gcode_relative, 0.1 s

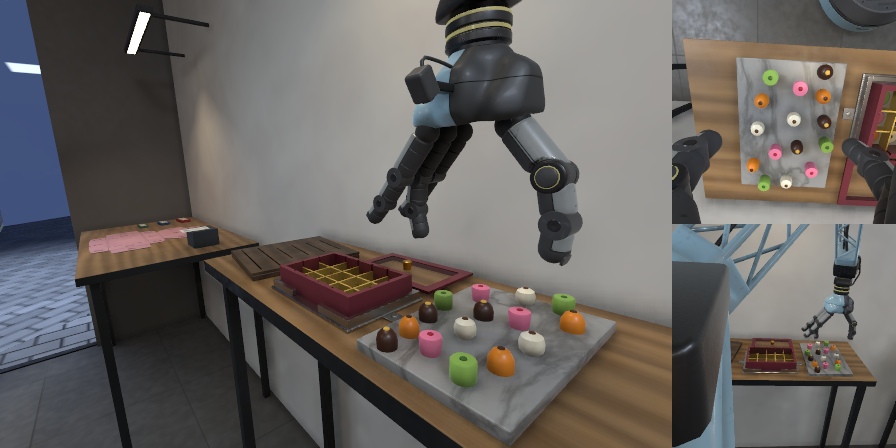R 563 -533 155, 0 0 -100, 11 99 0, 125, tips 0 -77 177, 30 121 161, 0 72 178, -30 120 161. Camera 221 -690 232, 66 73 -18, 73 -68 -6

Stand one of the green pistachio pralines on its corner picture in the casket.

G91 G1 X-3.4 Y-0.5 Z-3.4 A0.5 B0.0 C0.8 S110.3
M100 (thumb) 0.0 1.4 0.0
M100 (middle) 0.0 -3.4 0.8
